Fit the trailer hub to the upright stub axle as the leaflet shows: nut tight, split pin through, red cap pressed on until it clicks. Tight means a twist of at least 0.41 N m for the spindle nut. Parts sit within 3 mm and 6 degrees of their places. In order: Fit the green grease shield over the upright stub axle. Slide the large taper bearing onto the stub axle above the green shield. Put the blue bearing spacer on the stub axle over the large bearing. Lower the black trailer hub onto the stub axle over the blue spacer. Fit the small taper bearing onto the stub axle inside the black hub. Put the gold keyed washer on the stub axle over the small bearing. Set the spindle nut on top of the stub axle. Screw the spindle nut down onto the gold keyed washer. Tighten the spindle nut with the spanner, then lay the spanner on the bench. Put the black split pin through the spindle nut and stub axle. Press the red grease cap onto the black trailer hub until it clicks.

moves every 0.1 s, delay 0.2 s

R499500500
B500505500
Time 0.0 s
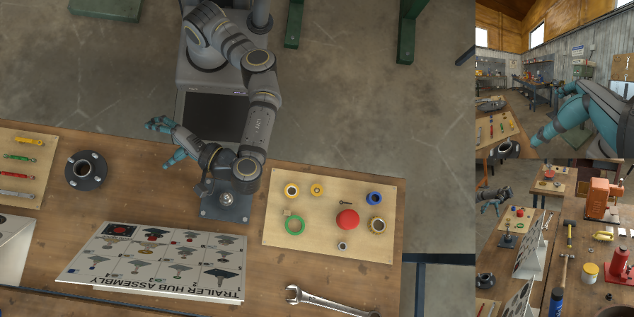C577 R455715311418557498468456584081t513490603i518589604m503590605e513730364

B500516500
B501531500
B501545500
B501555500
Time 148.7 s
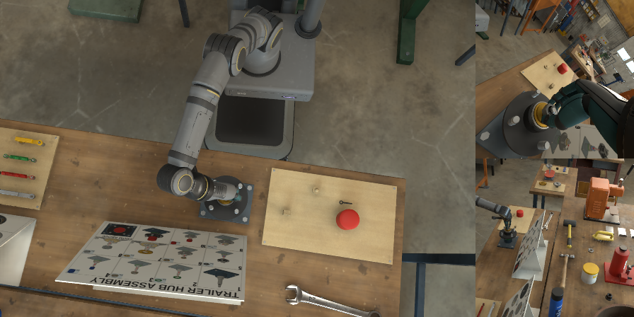C577 R492763291500600500599500484019t513522605i518554606m504554606e491713366

R501499499500556500500t499515495
R500499498500569500500t499517494i499490496m500493497
R500500499500576501500t499520493i499489496
R499500499500576501500
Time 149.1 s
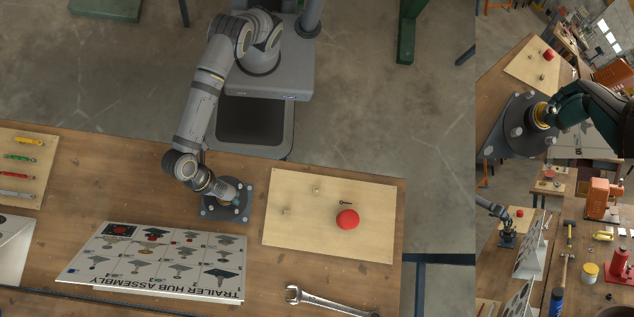C577 R492763291500600500583500445017t514523604i518553605m503554605e495705373

R498499499499570500500
R498500500498564500500i499490497
R498500500498559500500e529493513
R498499500499556500500
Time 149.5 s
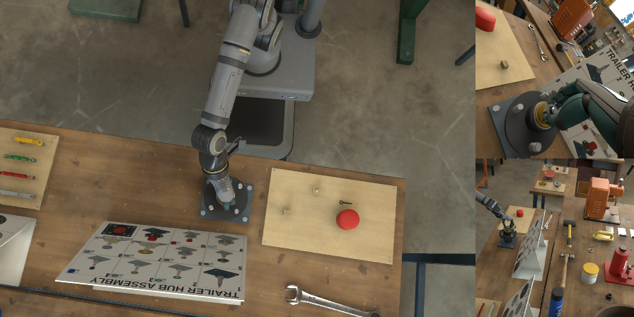C577 R493763291500600502516502401016t513524604i519552605m503554605e507695386

R498499499499554500500t501518494m501491497
R498499499500557501500
R497499499500564501500
R497499500500572502500
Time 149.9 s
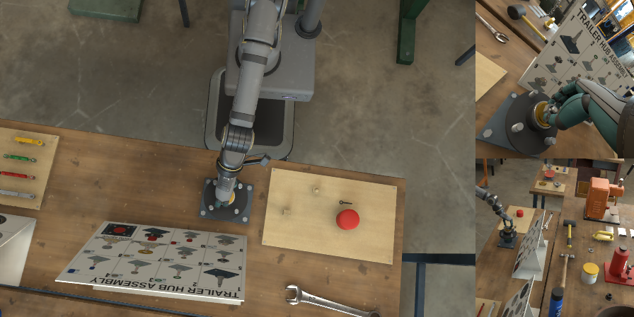C577 R493763291501600501455501411016t512525604i519553605m503556605e515693389

R497499500500577502500
R497499501500578502500
R498499501500575502500
R499499502501566502500t500510497i499494498m500495498
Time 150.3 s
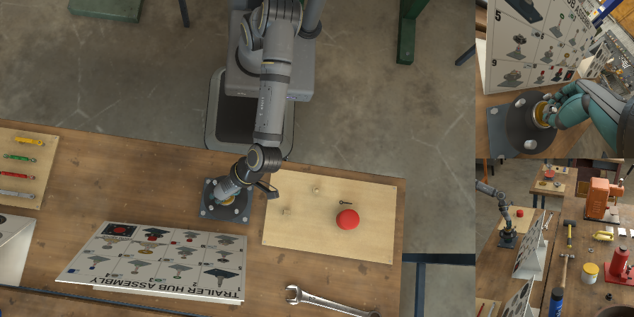C577 R492763290501600500405501468017t513525604i519553605m504555605e522697380

R499500502501552501500t500501500i500499500m500499500
R500500502501532500500t500500499i500501500m500501500
R500500502500507500500t500499500i500502500m500502500
R500500502500483500500t500499500i500503500m500503500
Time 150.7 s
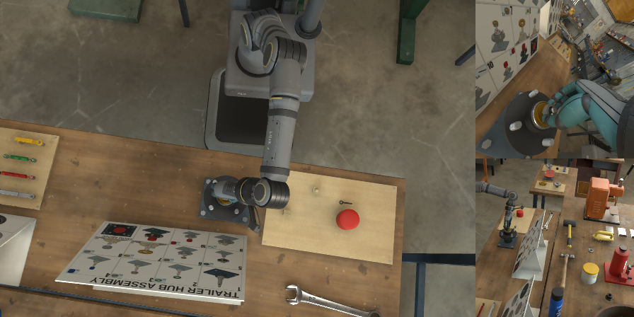C577 R492763290500600500405500533018t513523604i519553605m503555605e526710362

R500499501500460500500t500499500i500503500m500503500
R500499501500443500500t499495500i500507500m500506500
R501499501500430500500t499494500i499506500
R501500501500423500500t499495500i499504500
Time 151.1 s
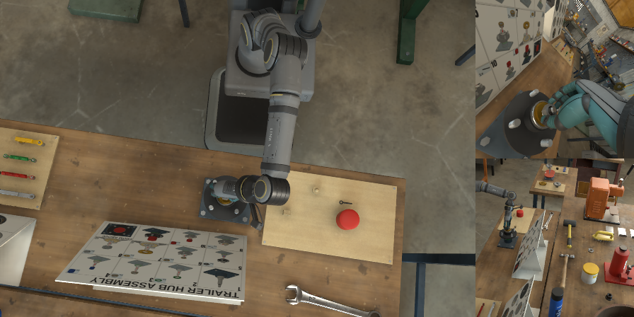C577 R492763291500600500402500520025t514520605i519557605m503558606e527709364

R502500501500420500500t499498500m500501500
R502500501500423500500t500501500
R501499501499430500500t500501500
R500498500498436500500e473493520
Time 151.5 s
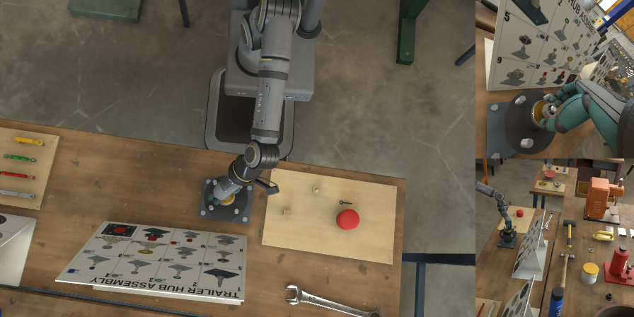C577 R492764291501600501420501441034t513515605i518562605m503562606e522696381

R498498499498441500500
R497497499498442500500e468501503
R498497499498442500500
R498497499498437499500
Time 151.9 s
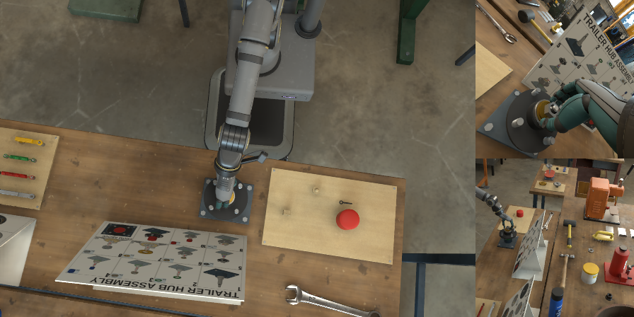C577 R492764292500600502478502402034t513516604i518562605m503562606e513693389

R499497498498430498500
R500497498498424498500
R499497498498421497500t500502500i500498500m500498500
R498498499499427498500t500505500i500495500m500494500
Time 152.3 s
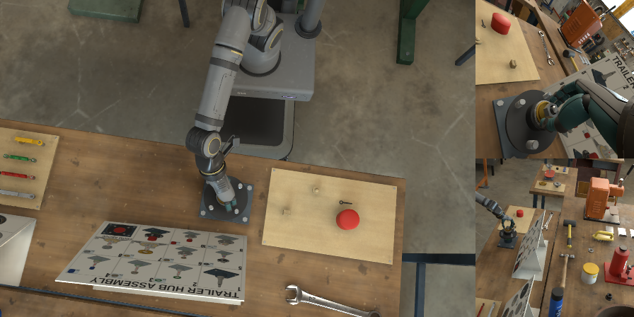C577 R492764291498600502547502412034t513516604i518562605m503562606e503695386

R497500500499438498500t500505500i500495500
R498501501500469499500t500505500i500495500m500494500
R499501501500504499500t500499500i500495500m500494500
R500499500500538500500t500499500i500495500m500494500
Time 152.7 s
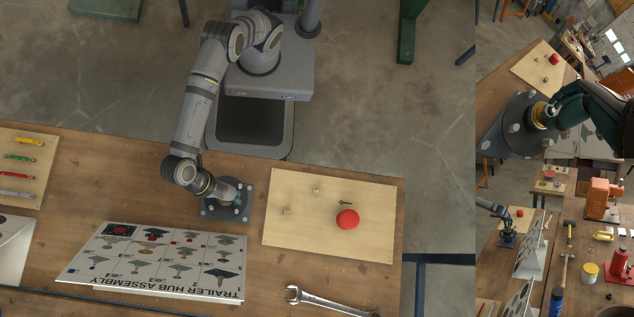C577 R492763291499600500595501470025t513520605i518558605m503557606e490708372

R501499500500560500500i500499500m500494500
R500500500500572500500t500507499i499496499m500498499
R498500501499578500500t501515496i499492497m500496497
R497500501499574500500t502522494i499487496m500493496
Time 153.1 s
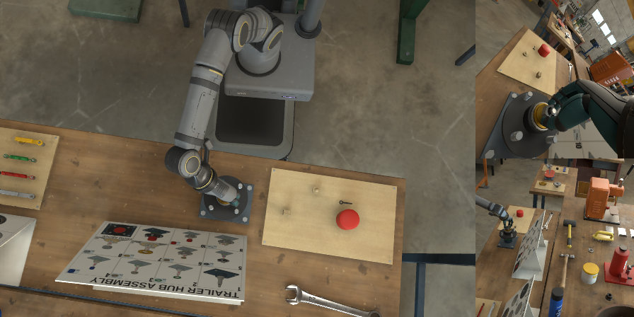C577 R493763291500600501577501437022t513519605i518554606m503552607e493704376

R497499501499568500500t502520494i500488495
R498499500499562500500t501517495i499488496m501491496
R498499500499558500500i499487495m501490496e532495507
R498499500499557501500t500515495
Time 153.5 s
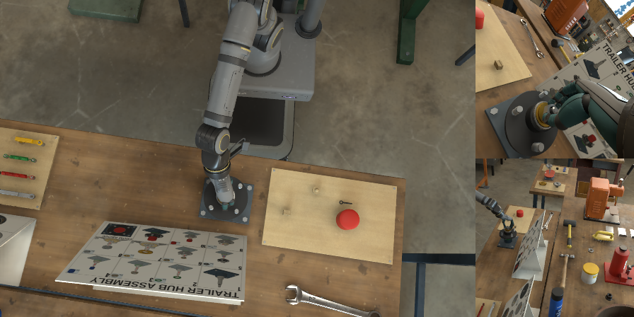C577 R493764291500600502508502400016t514525604i518553605m502555606e506694388

R498499500499559501500
R498499500499565501500e527507481
R498498500499571502500
R498498501499576503500
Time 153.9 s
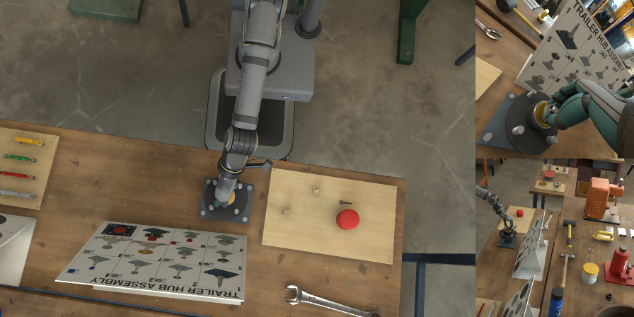C577 R493764291502600502446502416016t514525604i518553605m503555606e515693388

R498498501500578503500
R498498502500576503500
R499499502500570502500t499511496i499491497m501493497
R500499502500556501500t499504499i500498499m500499499
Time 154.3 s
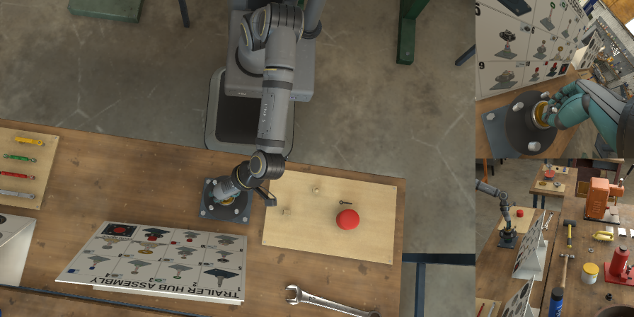C577 R492764290501600500402501483016t515524604i518553605m503554605e523699377

R501499502500541501500t500501500i500501500m500501500
R501499502501524500500t500499500i500502500m500502500
Rt500499500i500502500m500502500
Rt500498500i500502500m500503500
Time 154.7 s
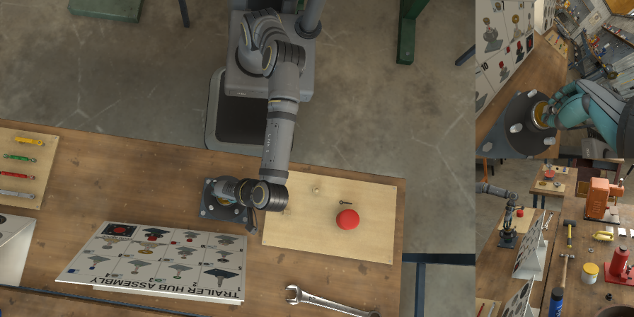C577 R492764290500600499410500543020t515523604i519555605m503555606e526712361

Rt499494500i499505500m500507500
Ri499506500m500506500
Rt499496500i499505500
R499499500500497500500t499499500i500502500m501501500
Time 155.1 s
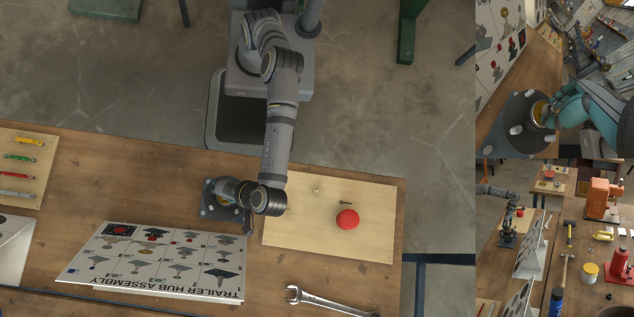C577 R492763291500600500413500548028t514519604i518559605m503560606e525714358

R499499500500489500500t499500500
R500499500500476500500
R500500500500459500500
R500499500499443500500
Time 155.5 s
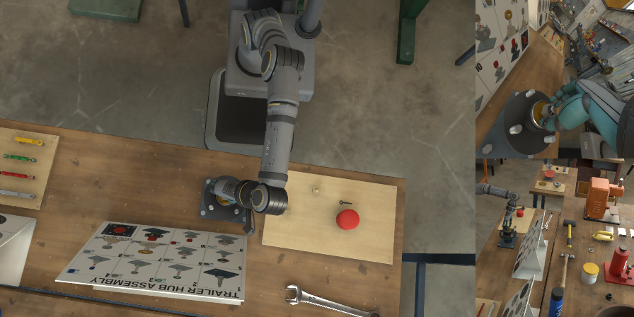C577 R492763291500600500410500543033t513517604i518563605m503563606e526714359

R500500500499431500500
R501500501500425500500
R502500501500422500500
R502500501500423500500
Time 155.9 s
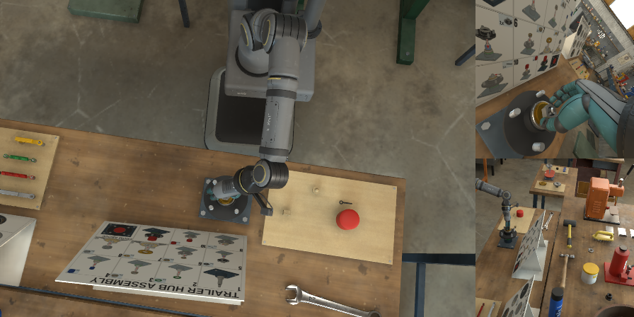C577 R492763291500600500402500482033t513517604i518563605m504563606e525702372

R501499501499429500500
R499498501498436500500e472492522
R498498500498441500500
R497497500498443500500e468501503
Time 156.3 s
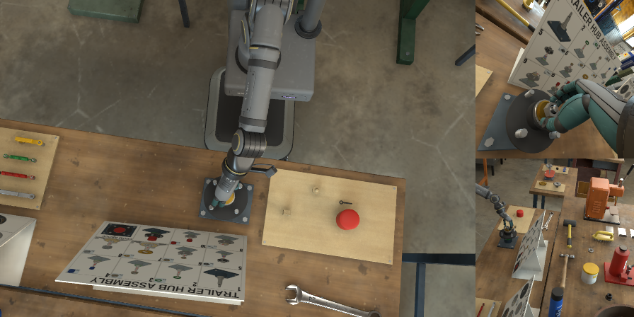C577 R493764291500600502447502415033t513517604i518563605m504563606e518694387

R498497499498443499500
R498497498499438499500
R499497498499431498500
R499497498499425497500
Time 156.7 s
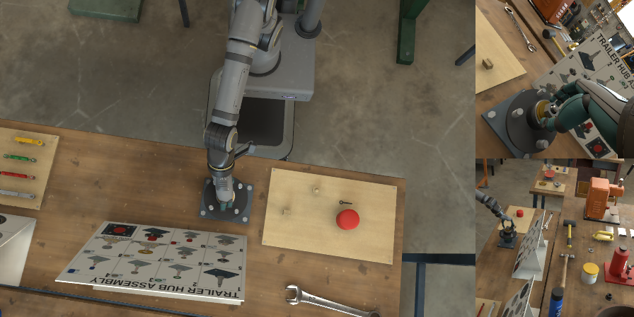C577 R492764292499600502509502400033t513517604i518563605m504563606e509693389

R499498499499421497500i499499500m500498499
R497498500499427497500t500505500i499495500m500494499
R497499501499436498500i500495500m500495500
R497500501500466498500i500495500m500496500
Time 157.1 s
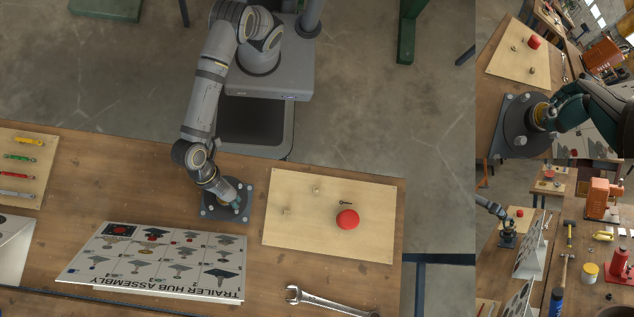C577 R493763291498600501579502439032t513517604i518562605m504561605e495700380

R498501501500501499500t499499500i500495500m500496500
R500500500501535499500i500495500m500495500
R501499500500559499500i500499500m500495500
R500500500500572500500t500499500i500501500m500495500
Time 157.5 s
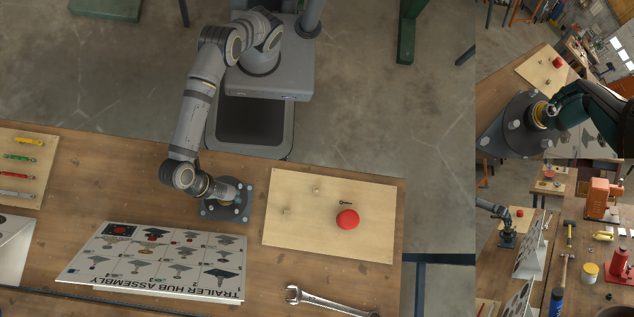C577 R492764291500600500595500467023t513520604i518556605m504555605e489710370

R498500501500577500500t500502500i500498500m500499500
R497500501500574500500t501510498i500492498m500497498
R498499501499568500500t502518496i499488496m500494497
R499499500499562500500t502520494i499487495m500492496e536489516
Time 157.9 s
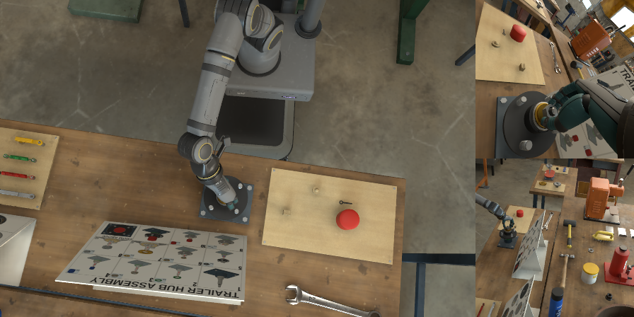C577 R492764291499600501545501411023t512519604i518555606m503554606e499698383

R498498500498559500500t501516495i499487495m500491496
R498498500498557500500e531498500
R498498500499559501500
R498498500499564501500
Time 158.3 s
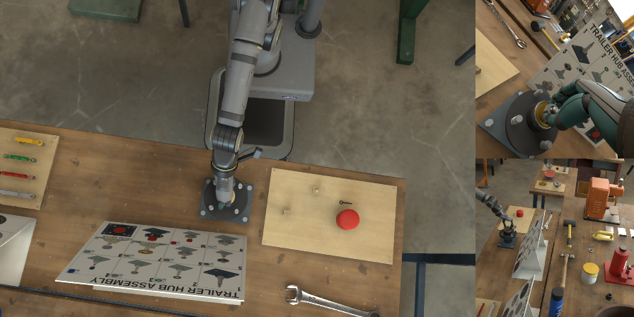C577 R493764291501600501477502403016t514525604i518553605m503555605e511693389

R497498500500570502500t500513495m501490496
R497498501500576503500
R497497501500578503500
R498497502500577503500
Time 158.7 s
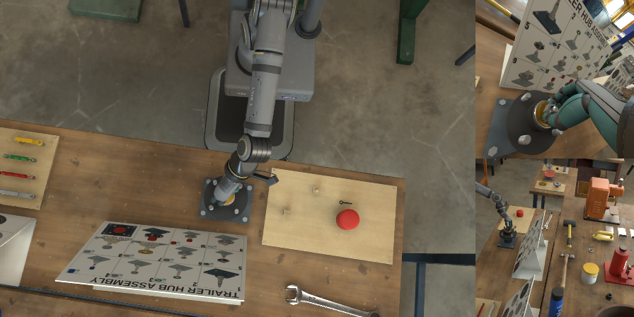C577 R492764290502600501420502441016t514525603i518553605m503555605e519694385

R499498502500572502500t499512497i499491497m501494498
R500498503501558501500t500505499i500498499m500498499
R501498502501541501500t500501500i500501500m500501500
R501498502501516500500t500500499i500502500m500502500
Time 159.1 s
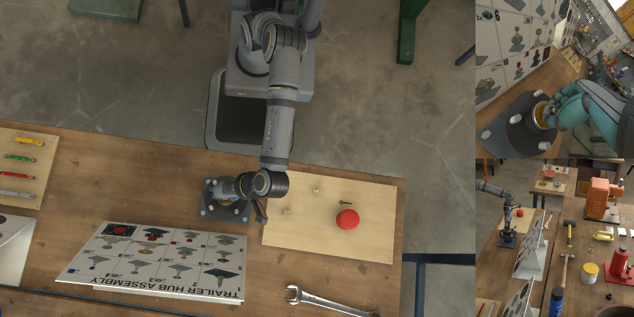C577 R491764290500600499402501521017t513523604i518552605m504553605e526705368

R501499502500493500500t500499500i500502500m500502500
R501499501500468500500t500498500i500502500m500503500
R501499501500449500500t500495500i500506500m500506500
R500500500500434500500t499494500i499507500m500506500
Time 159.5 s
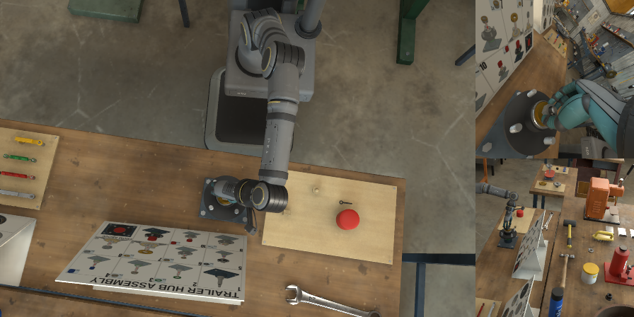C577 R492764291500600500407500537022t514521604i519555605m503556605e526712360

R501500501500426500500t499495501i499505500
R502500501500422500500t499499501
R502500501499421500500
R501500501499426500500
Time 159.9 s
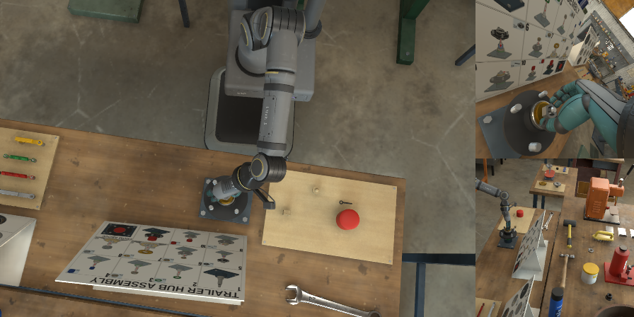C577 R492764291501600501405501468034t513515604i518562605m503562605e524700375

R500499501498433500500e473490526
R499498500498439501500
R498497500498442501500e470500506
R498497499498443500500
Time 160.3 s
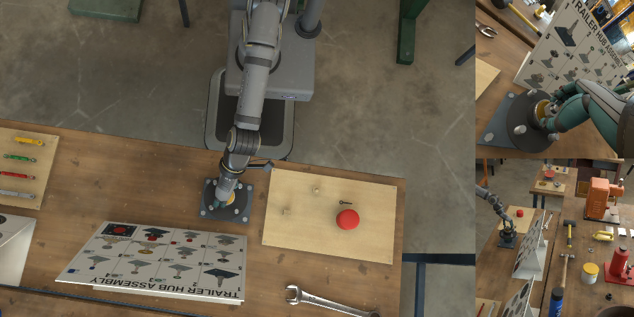C577 R493764291501600502457502410033t513516605i518562605m503562605e516693388

R498497499498440499500
R499497498498432498500
R499497498498425498500
R499498498498421498500
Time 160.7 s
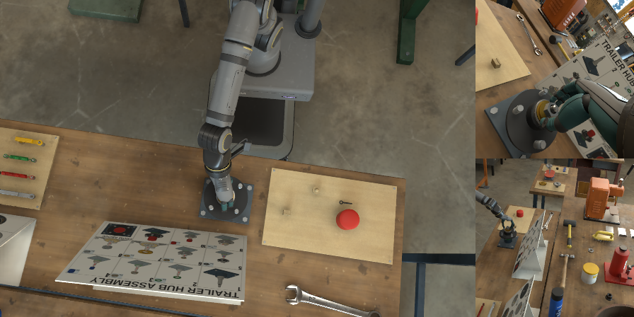C577 R492764292499600502520502402033t513516605i518562605m503562605e507694388

R498499499498424498500t500506500i500496500m500495500
R498500500499433498500
R497500501500449498500t500506500i500496500m500495500
R498501501500469499500t499500500i500496500m500494500
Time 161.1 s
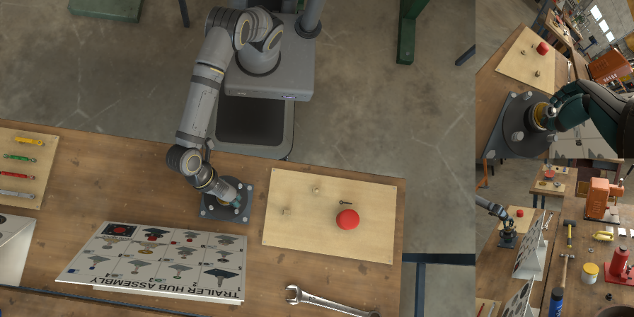C577 R492763291499600500581501442031t513518605i518561605m503561605e493703377

Rt499500500i500496501m500495500
R500500500500494500500i500496500m500494499
Ri500494500m500500499
Rt500505499i500497499m500498499
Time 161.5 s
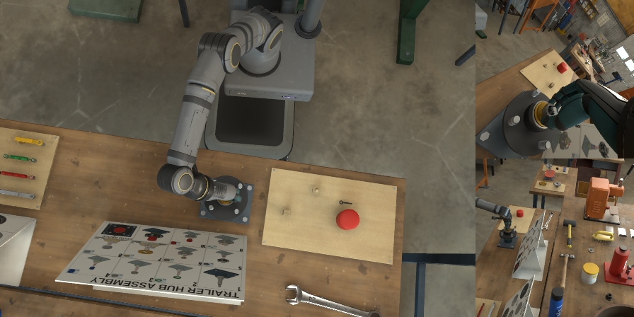C577 R492764291500600500598500483023t513520605i518556605m503555606e488713367

Rt501514497i500493498m500496499
R499500500500502500500t501517495i500491496m500494498
R500500500500514500500i499490497
R500500500500530500500i499490497m501494498
R501499500500550500500
